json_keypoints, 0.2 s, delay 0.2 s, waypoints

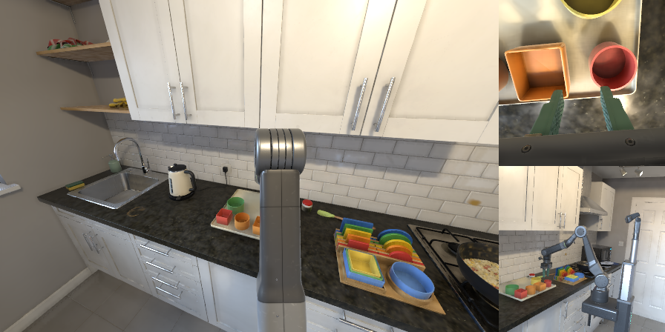R 566 77 143, 1 -1 -100, -6 -100 1, 42. Base. Camera -79 26 691, 88 25 -40, 27 -96 0
{"arm": {"points": [565.2, 78.4, 262.6, 568.2, 108.1, 142.3, 564.3, 46.1, 142.9]}, "base": [0.0, 0.0, 0.000]}

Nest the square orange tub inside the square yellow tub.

{"arm": {"points": [579.8, 140.4, 263.7, 583.0, 171.2, 143.6, 579.0, 109.2, 143.7]}}
